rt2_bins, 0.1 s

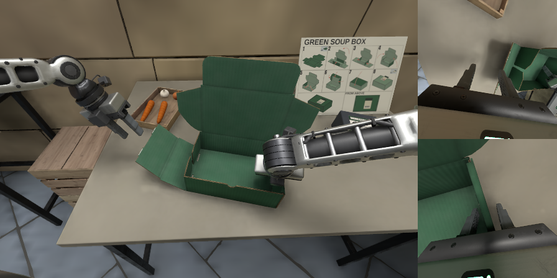R 453 -130 26, 43 -24 -87, -12 -97 21, 40. L 452 315 117, 12 -37 -92, 2 -93 37, 51. Base. Head 11 46. Camera 118 15 485, 69 13 -72, 19 -98 0

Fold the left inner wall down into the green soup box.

0 128 128 128 128 128 128 162 129 126 112 120 134 122 138 128 128 128 128 128
